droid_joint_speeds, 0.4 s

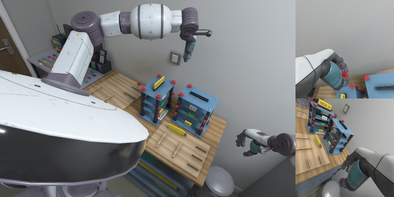R joints 119 59 -111 101 99 -40 -9, 732 -244 195, 0 0 -100, 67 74 0, 31, tips 22 32 153, 33 84 154, 9 83 154. L joints 135 42 -104 89 75 -84 74, 828 249 465, 0 -1 -100, -89 -46 0, 19, tips 21 -39 153, 33 -77 154, 8 -79 154. Torso joints 513. Base. Camera 68 -180 890, 54 51 -67, 72 -69 5

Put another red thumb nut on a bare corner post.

[0.01, 0.00, 0.00, 0.00, 0.00, -0.01, 0.00, 0.74, 0.000, 0.000, 0.000, 0.000, 0.000, 0.000, 0.000, 0.000, 0.000, -0.05, -0.52, -0.04, -0.29, 0.03, -0.30, 0.65, 0.97, 0.000, 0.000, 0.000, 0.000, 0.000, 0.000, 0.000, 0.000, 0.000, -0.002, 0.000, 0.000, 0.000]
